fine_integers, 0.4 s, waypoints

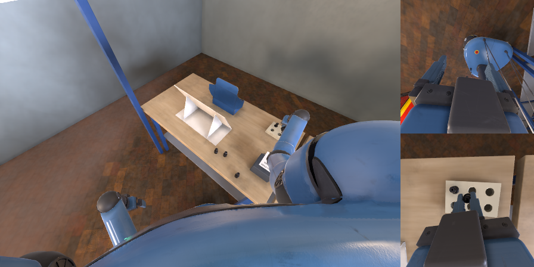R 466 -742 99, 32 -35 -88, -75 -66 0, 17. L 269 282 49, 0 0 -100, 0 -100 0, 94. Base. Head -17 56. Camera 98 -21 839, 53 -16 -83, -29 -96 0
46621,-74180,9858,26125,-11819,6645,1679,26940,28178,4873,31416,-11,5,9400,0,0,0,-2989,9781

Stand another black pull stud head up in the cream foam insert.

46684,-76131,8450,26105,-11802,6682,0,26936,28196,4889,31420,-10,3,9400,-12,16,0,-2963,9781
